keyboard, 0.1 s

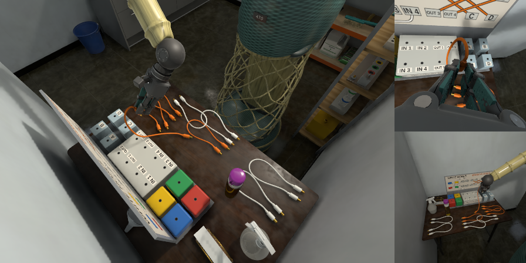R -221 575 444, -55 80 -24, -41 -1 91, 15. Base. Camera 801, -3 86 51, 100 4 0

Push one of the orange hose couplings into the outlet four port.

> a8 f22 s9 k1 q2 j2 x15
